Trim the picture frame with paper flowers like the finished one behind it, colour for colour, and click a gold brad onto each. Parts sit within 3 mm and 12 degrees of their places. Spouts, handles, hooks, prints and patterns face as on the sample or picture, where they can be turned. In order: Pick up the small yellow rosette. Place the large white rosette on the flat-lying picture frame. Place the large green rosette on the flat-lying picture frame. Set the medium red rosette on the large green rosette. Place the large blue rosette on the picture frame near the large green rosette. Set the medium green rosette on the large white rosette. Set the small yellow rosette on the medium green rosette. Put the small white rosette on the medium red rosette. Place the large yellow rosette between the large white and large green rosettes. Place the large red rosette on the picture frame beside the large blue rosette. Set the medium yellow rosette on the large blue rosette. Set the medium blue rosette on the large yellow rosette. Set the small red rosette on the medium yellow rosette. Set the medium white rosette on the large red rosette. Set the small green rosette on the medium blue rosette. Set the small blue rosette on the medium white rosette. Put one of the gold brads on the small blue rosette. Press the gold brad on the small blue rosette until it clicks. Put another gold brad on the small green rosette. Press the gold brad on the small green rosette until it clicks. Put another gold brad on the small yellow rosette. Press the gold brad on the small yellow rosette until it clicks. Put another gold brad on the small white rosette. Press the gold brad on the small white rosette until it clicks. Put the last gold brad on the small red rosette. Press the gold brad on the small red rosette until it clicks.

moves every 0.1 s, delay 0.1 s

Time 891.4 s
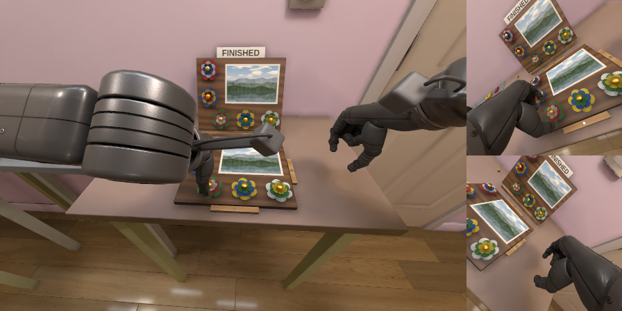C543 R555554312500600500481500598026t515519624i515575626m506543574r490540566l479539560e625531252 L486562306500600504500504400025t515481625i515425625m507457574r490460566l479461559e406519285 E503526

L499500499500516500500t500495500i500505500
L499500499499517500500t500498500i500502500
L500500499499516500500t500497499i500503499m500500498r500500499l500499499
L500500500500516500500i500501500m500499500r500500501l500499500
L500501499500517500500t500497500i500503500m500500499r500500499l500500499
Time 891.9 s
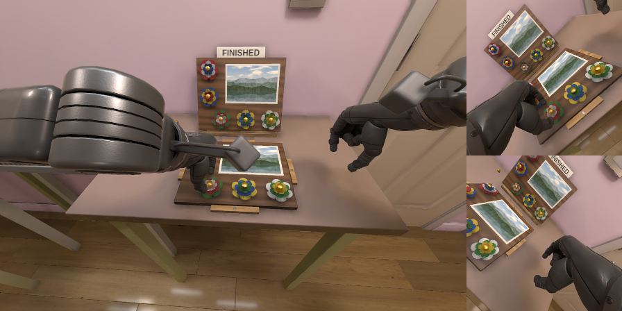C543 R555553312500600500481500598026t515519624i515575626m506543574r490540566l479539560e625531252 L486562306500600503472503404016t515475624i515431625m507457573r490460565l478461559e399524283 E503526

L499501499499517500500t500498500m500500499r500500498l501500499e485509493
L499500499499517500500t500501500i500501500m500500501r500500501l501500501
L500500500500517500500
L500501500500516500500
L500501500500515500500
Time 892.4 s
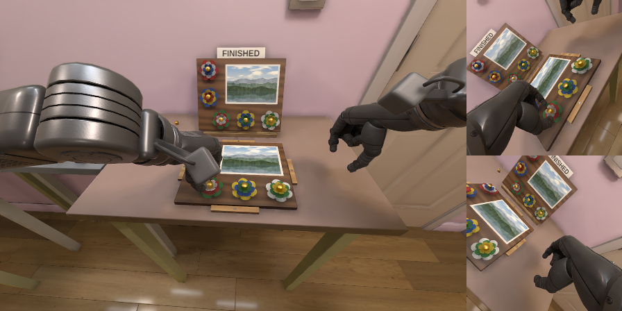C543 R555554312500600500481500598026t515519624i515575626m506543574r490540566l479539560e625531252 L486563306500600502444502417015t515474624i515432625m507457574r490460566l479461559e394529280 E503526

L500500499499514500500
L500500499499514500500
L500500499500513500500
L499500499500511499500
L499501499500510500500
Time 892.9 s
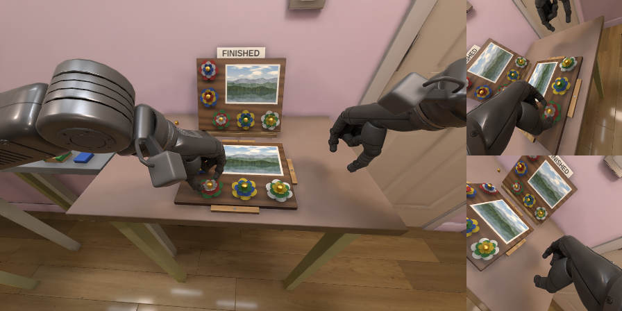C543 R555554312500600500481500598026t515519624i515575626m506543574r490540566l479539560e625531252 L486564306501600501426501433016t515475624i515432625m507457574r490460567l479461560e391533279 E503526

L499501499500508500500
L500501499500507500500
L500501499499505500500
hold
L500501499500501500500
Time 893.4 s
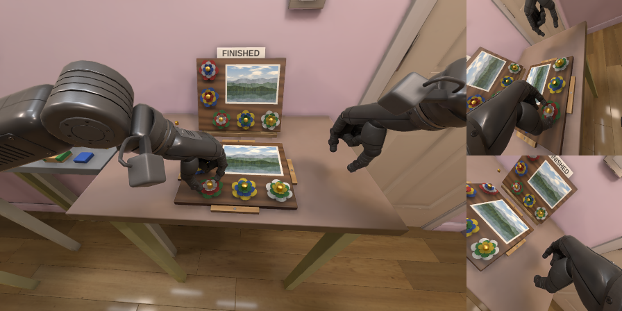C543 R555554312500600500481500598026t515519624i515575626m506543574r490540566l479539560e625531252 L486565306501600500418501443016t515475624i515432625m507457574r490460567l479461560e391535279 E503526

L500502499
hold
L499501499t500498500i500502500
L500500499r500500499
Lm500500498r500500498l500500498
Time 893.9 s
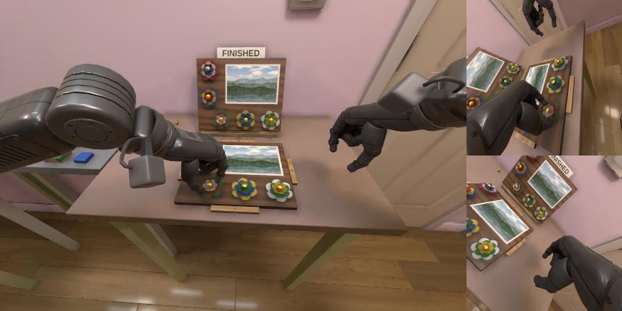C543 R555554312500600500481500598026t515519624i515575626m506543574r490540566l479539560e625531252 L486566306501600500417501444015t515474624i515432625m507457574r490460567l479461560e390536279 E503526

L500499500i500503499m500500497r500500497
Ll500500498
Lr499499498
Lm500500499l500500499
L499499499500497500500
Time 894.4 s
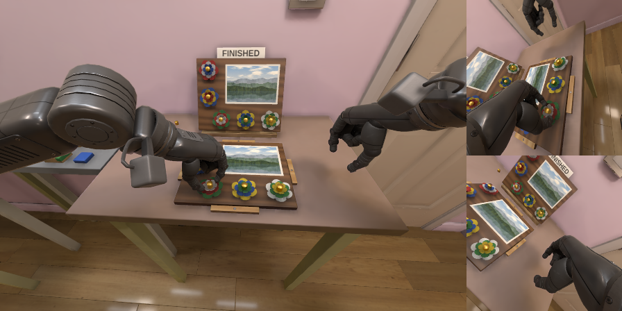C543 R555554312500600500481500598026t515519624i515575626m506543574r490540566l479539560e625531252 L487566306501600500418501443013t515473624i515433625m507457571r490460563l479461557e391536279 E503526

L499499499500494500500
L500499499500491500500e501493500
L500500498500489500500
L499499499501488500500
L499499499501488500500
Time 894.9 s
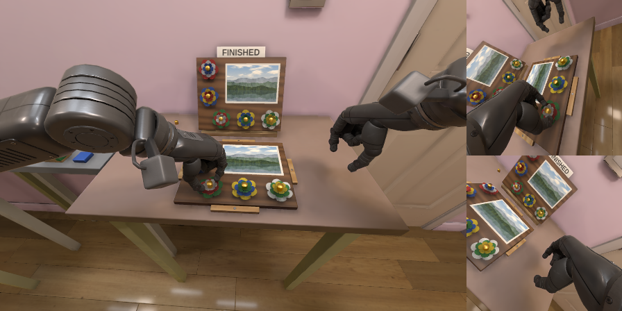C543 R555553312500600500481500598026t515519624i515575626m506543574r490540566l479539560e625531252 L487566306501600501426501433013t515473624i515433625m507456571r490459563l479461557e391533279 E503526

L499499499500490500500
L500499498500492500500
L500499499500495500500
hold
hold
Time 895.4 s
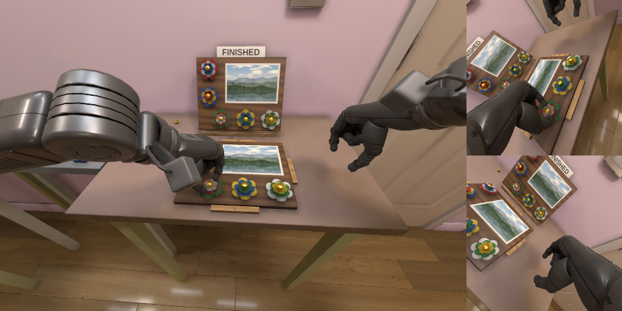C543 R555553312500600500481500598026t515519624i515575626m506543574r490540566l479539560e625531252 L487565306501600501436501423013t515473624i515434625m507456571r490459563l479461557e393531280 E503526

L499500499500503500500
L499500499500506500500
L499500499500508500500
L499499499500507500500
L499499499500504500500
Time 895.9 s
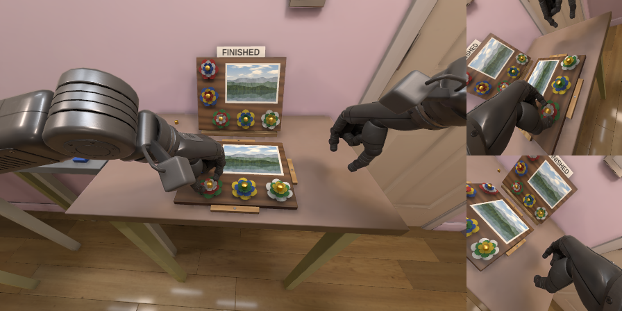C543 R555553312500600500481500598026t515519624i515575626m506543574r490540566l479539560e625531252 L486566306501600501430501428014t515473624i515433625m507456571r490459563l479461557e392533279 E503526

hold
Li501500500
L499499498t500502500i500499500m499500502r500500502l500500502
Lt500503500i500497500r500501503
L499498499m500500502r500500502
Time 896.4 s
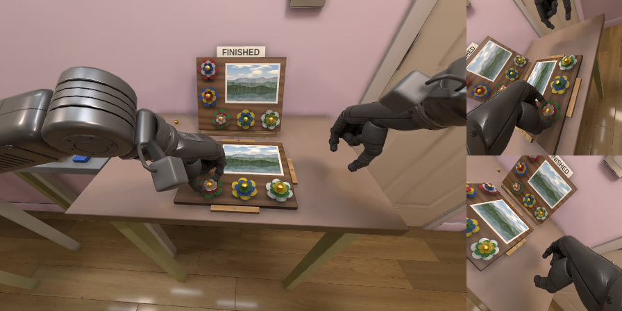C543 R555553312500600500481500598026t515519624i515575626m506543574r490540566l479539560e625531252 L486565306501600501429501430015t515474624i515432625m506457572r490459564l478461558e391533279 E503526

Lm500500502r500500502l501500501
L500498499r500500501
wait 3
Lt500507500i500493500
L499498499t500508500
hold
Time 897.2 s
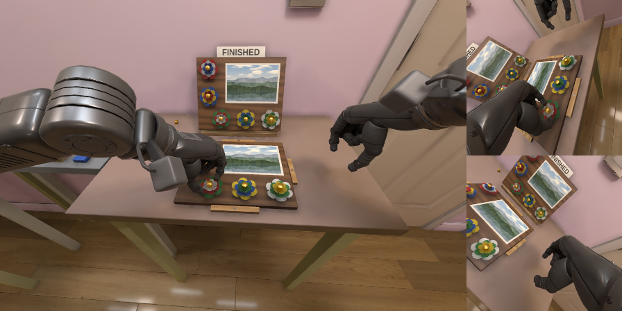C543 R555553312500600500481500598026t515519624i515575626m506543574r490540566l479539560e625531252 L486565306501600501429501430023t515479624i515426625m506457574r490460566l479461559e391533279 E503526

L499498499501498500500
L499498499501495499500
L499498499502492498500
L498499498503488498500
L498500498504486498500
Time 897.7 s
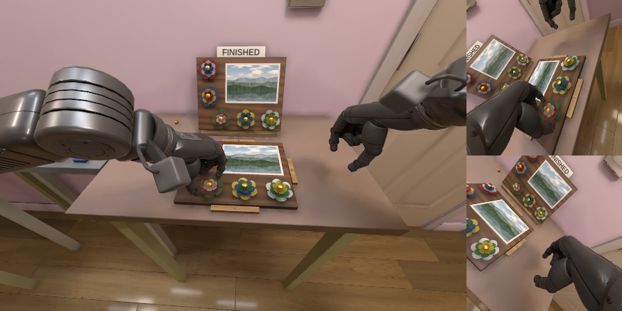C543 R555553312500600500481500598026t515519624i515575626m506543574r490540566l479539560e625531252 L486565306502600502433503426029t515484624i515423625m506457574r490460566l479461559e391532279 E503526

L498501498504485497500e502494500
L498502498504486497500
L498503498504487498500
L499503498503490499500
L499502498502493499500
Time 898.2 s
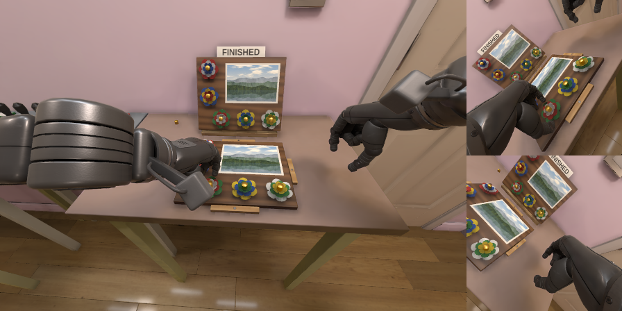C543 R555553312500600500481500598026t515519624i515575626m506543574r490540566l479539560e625531252 L485566306505599511456512411029t515484624i515423625m506457574r490460566l479461559e393530280 E503526

L499500499501496499500
L499501499
hold
L500501499
Lt500498500i500502500
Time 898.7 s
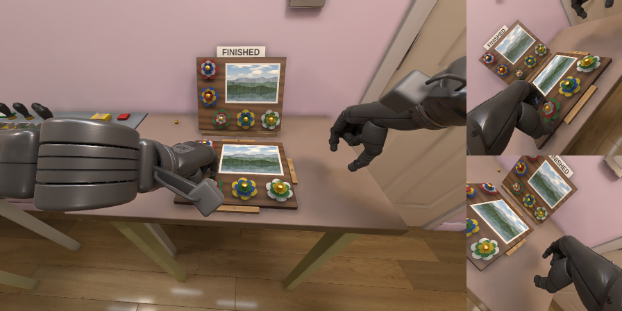C543 R555553312500600500481500598026t515519624i515575626m506543574r490540566l479539560e625531252 L485567306505599512461513409029t515484624i515423625m506457574r490460566l479461559e393530280 E503526

L500500499501500500500t500496500m500500499r500500499
Lm500500498r500500498l500500499
Lt500499500m500500501r501500500l500501500
Lt500498500i500502500m500500499r500500499l500500499
L499499500500501499500r500500499l500500499
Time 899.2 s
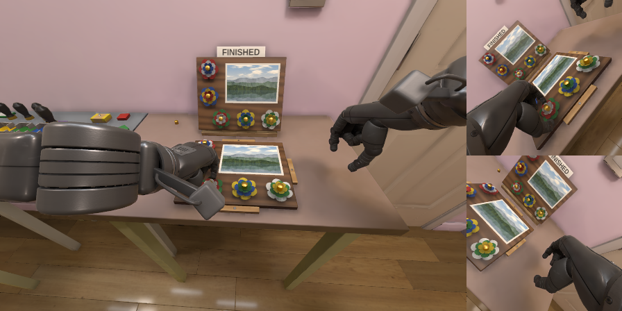C543 R555553312500600500481500598026t515519624i515575626m506543574r490540566l479539560e625531252 L485567305505599513461514409025t515481624i515425625m506457574r490460565l479461559e394530280 E503526

L499499500500503499500i500502500m500500497r500500498l500499498
L498499500501504500500t500501500i500499500m500500502r500500501l500500501
L498499500501504500500r500500502
L498499500500505500500
L498499500500504500500
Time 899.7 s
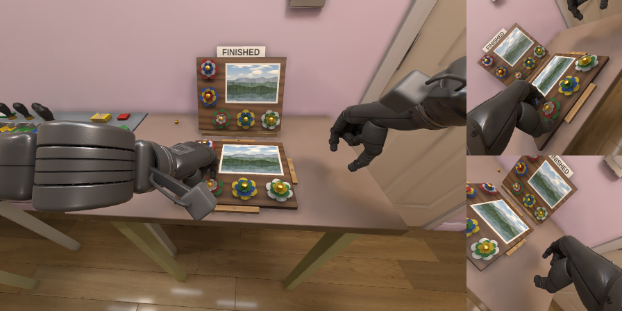C543 R555553312500600500481500598026t515519624i515575626m506543574r490540566l479539560e625531252 L485567306507599513455515412025t515481624i515425625m506457574r490460566l478461559e391532278 E503526

L499499499500502500500
L500499499
hold
hold
hold
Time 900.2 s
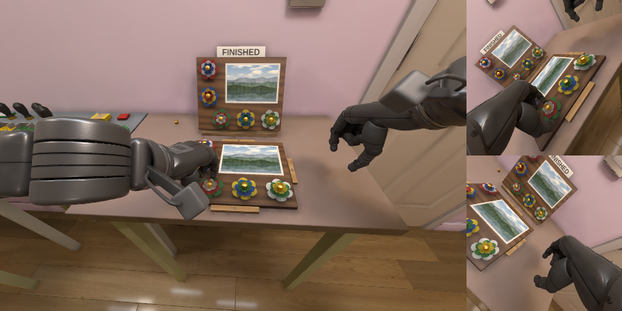C543 R555553312500600500481500598026t515519624i515575626m506543574r490540566l479539560e625531252 L485567306507599513453514413025t515481624i515425625m506457574r490460566l478461559e390532278 E503526

hold
hold
hold
hold
hold
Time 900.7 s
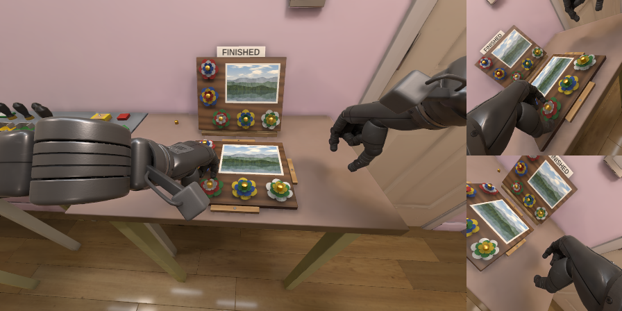C543 R555553312500600500481500598026t515519624i515575626m506543574r490540566l479539560e625531252 L485567306507599513453514413025t515481624i515425625m506457574r490460566l478461559e390532278 E503526

hold
hold
hold
hold
hold
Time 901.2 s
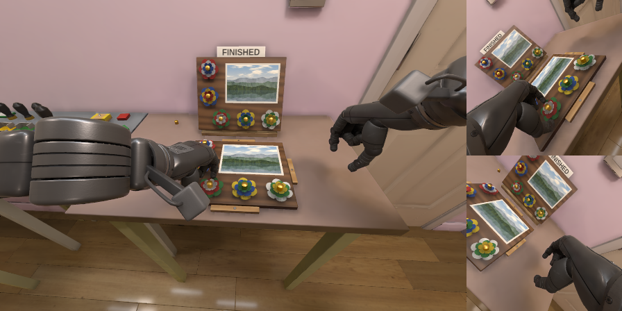C543 R555553312500600500481500598026t515519624i515575626m506543574r490540566l479539560e625531252 L485567306507599513453514413025t515481624i515425625m506457574r490460566l478461559e390532278 E503526

hold
hold
hold
hold
L500499498500503500500i500499500
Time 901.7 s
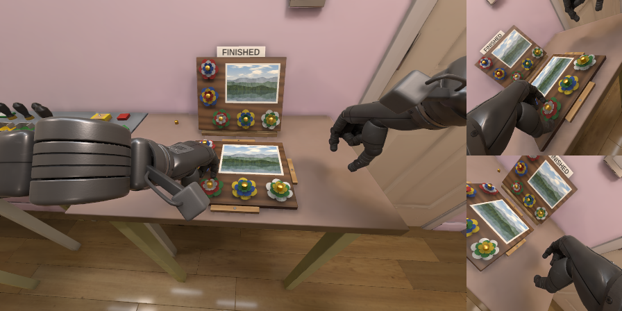C543 R555553312500600500481500598026t515519624i515575626m506543574r490540566l479539560e625531252 L485567306507599513453514413025t515481624i515425625m506457574r490460566l478461559e390532278 E503526

L500499497501505499500t500497500i500502500m500500499r500500499l501500499
Lt500498500i500501500m500499500r499500500l501500500
Lt500497500i500502500m500500499r500500499
L499499500500499500500i500502500m500500498r500500499l500500499
L499499500500498500500r500500498
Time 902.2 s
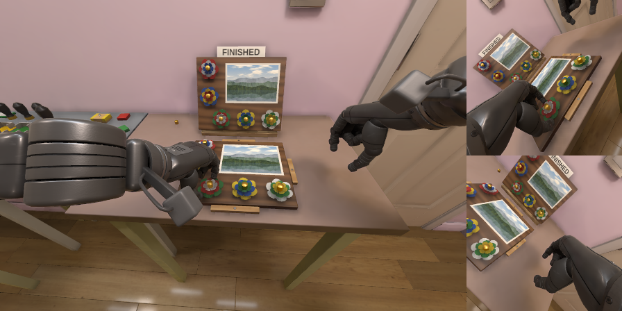C543 R555553312500600500481500598026t515519624i515575626m506543574r490540566l479539560e625531252 L485567306508599513449516415023t515479624i515426625m506456574r490460565l479461559e389533277 E503526

Lt500498500i500502500m500500498l500500498
L500500499500499500500t500501500i499500500m500500502r500500502l500500501
Lr500500502
hold
L499499499
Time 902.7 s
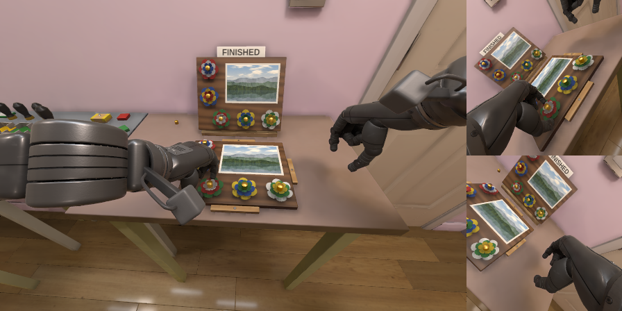C543 R555553312500600500481500598026t515519624i515575626m506543574r490540566l479539560e625531252 L485567306508599513451515414022t515479624i515426625m506457574r490460566l478461559e390533278 E503526

Lt499501500
Li500501500
hold
hold
hold
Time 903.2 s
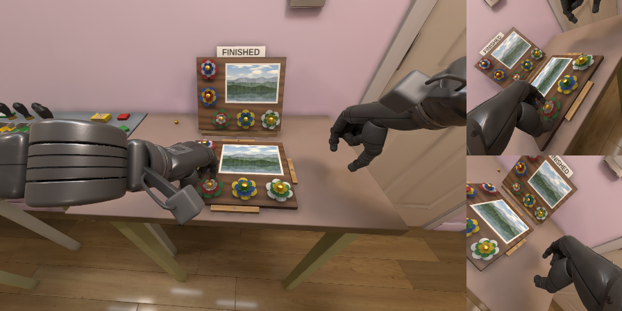C543 R555553312500600500481500598026t515519624i515575626m506543574r490540566l479539560e625531252 L484567306508599513451515414023t515479624i515427625m506457574r490460566l478461559e389533277 E503526

Lt500501500
Lt500501501
hold
hold
hold
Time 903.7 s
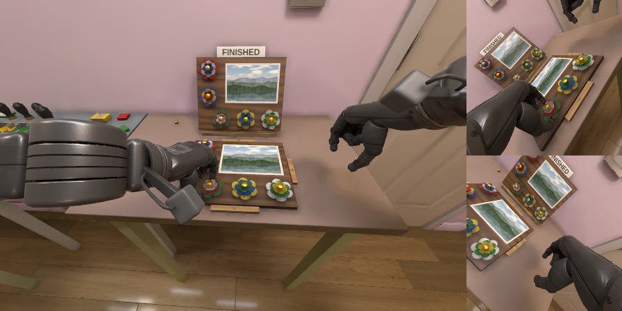C543 R555553312500600500481500598026t515519624i515575626m506543574r490540566l479539560e625531252 L484567306508599513451515414023t515479625i515427625m506457574r490460566l478461559e389533277 E503526

hold
hold
hold
hold
Lt501502499
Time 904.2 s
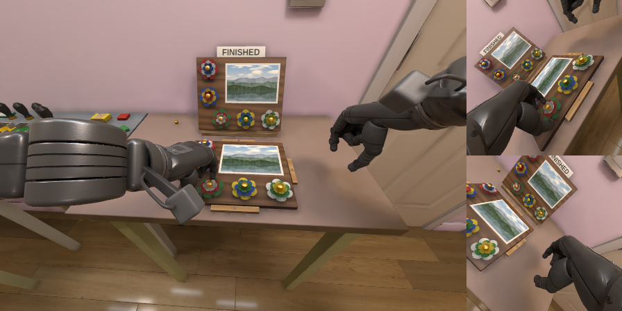C543 R555553312500600500481500598026t515519624i515575626m506543574r490540566l479539560e625531252 L484567306508599513451515414023t515479625i515427625m506457574r490460566l478461559e389533277 E503526

hold
hold
hold
L500499499
Lt500500501
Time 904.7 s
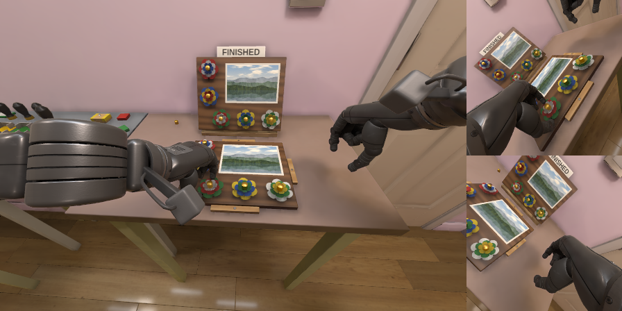C543 R555553312500600500481500598026t515519624i515575626m506543574r490540566l479539560e625531252 L484567306508599513451515414024t515481624i515427625m506457574r490460566l478461559e389533277 E503526

hold
Lt499499500
hold
hold
Lt500499500
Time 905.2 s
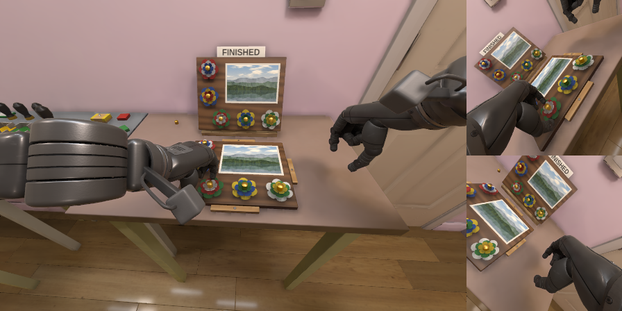C543 R555553312500600500481500598026t515519624i515575626m506543574r490540566l479539560e625531252 L485567306508599513451515414024t515480624i515427625m506457574r490460566l478461559e390533277 E503526

hold
hold
hold
hold
hold
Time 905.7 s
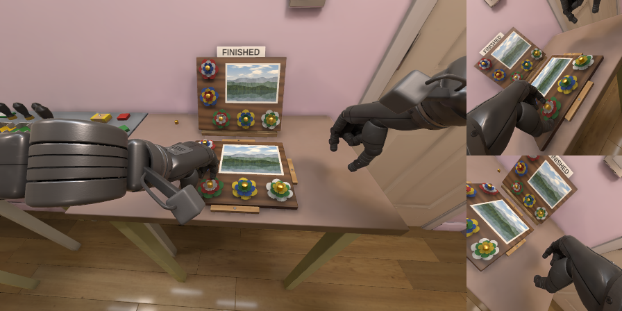C543 R555553312500600500481500598026t515519624i515575626m506543574r490540566l479539560e625531252 L485567306508599513451515414023t515480624i515427625m506457574r490460566l478461559e390533277 E503526

L500498499t500501500i500499500
L500497499t500498500i500502500
L500497499500501500500t500496500i500504500
L500497499500502501500
L500496500499505501500i500502500
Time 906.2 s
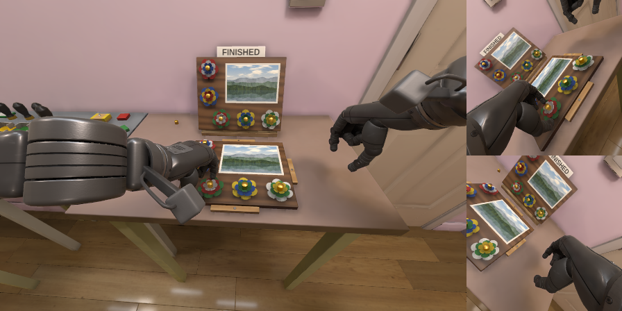C543 R555553312500600500481500598026t515519624i515575626m506543574r490540566l479539560e625531252 L485567306508599513450515415020t515477624i515429625m506457574r490460566l478461559e390532277 E503526

L501495500499508501500m500500498r500500498l501500499
L501495500498511502500t500497500i500502500m500500497l501500498
L501495500498514502500r500499498e497499496
L502495500497516502500i500502500r500499498
L502496500497516502500t500501500i500501500m500500502r500500502l500500502
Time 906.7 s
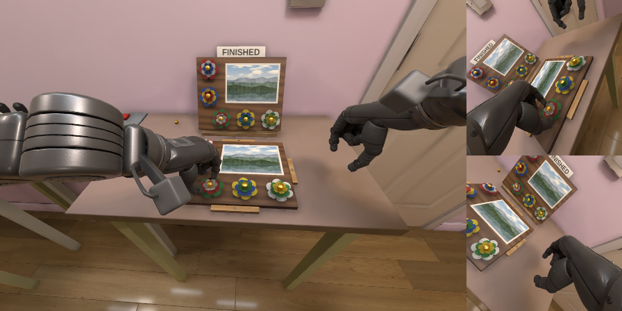C543 R555553312500600500481500598026t515519624i515575626m506543574r490540566l479539560e625530252 L485565306506599509435511425016t515474624i515431625m506457571r490459564l479461557e388532276 E503526

L502499500497516503500t500501500r500500502
L502500500498515503500
L502500500498513502500m500500502r500500501
L501499499498510501500
L501499499499507501500
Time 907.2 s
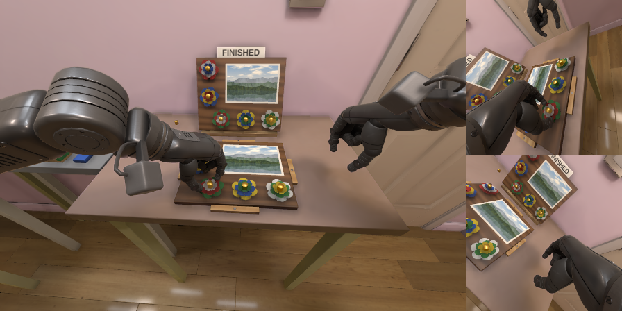C543 R555553312500600500481500598026t515519624i515575626m506543574r490540566l479539560e625531252 L486565306503600503418505442016t515475624i515431625m506457573r490459566l479461559e389534277 E503526

hold
L500501500500501500500
L500501500
L501501500
L502500500
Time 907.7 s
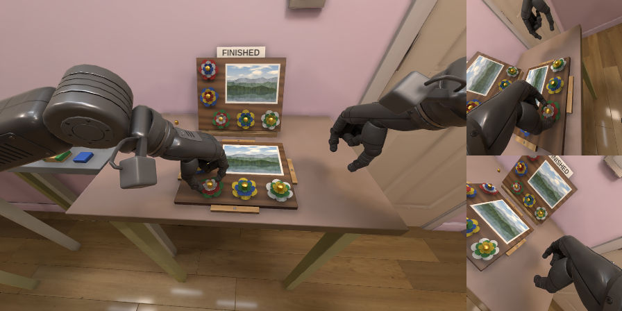C543 R555553312500600500481500598026t515519624i515575626m506543574r490540566l479539560e625531252 L487565306503600502415503448016t515475624i515431625m506457574r490460566l479461559e389535278 E503526

L501499500500497500500
L500499500500494500500
L499499499500490500500
L499499499500488500500
L499499499500487500500
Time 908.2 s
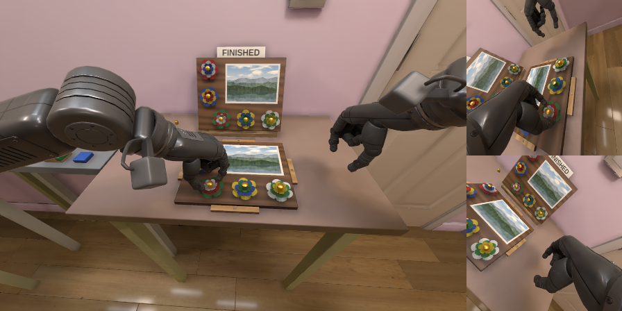C543 R555553312500600500481500598026t515519624i515575626m506543574r490540566l479539560e625531252 L487566307503600502421503439016t515475624i515431625m506457574r490460566l479461559e390534278 E503526

L500499499500486500500e504490501
L500499499500486500500
L500499499500487500500
L499499499500490500500
L499499500501492500500
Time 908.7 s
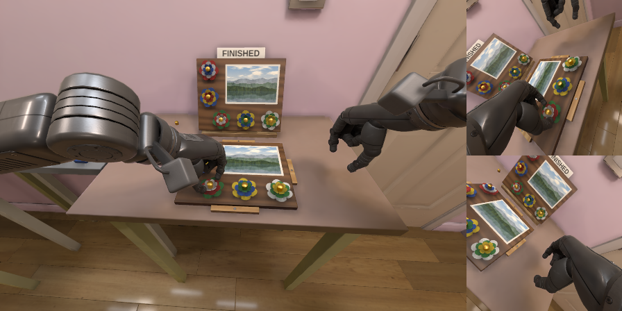C543 R555554312500600500481500598026t515519624i515575626m506543574r490540566l479539560e625531252 L487566307502600502437503422016t515476624i515431625m506457574r490460566l479461559e392530279 E503526

L500499499501495500500
L500499499
hold
hold
hold
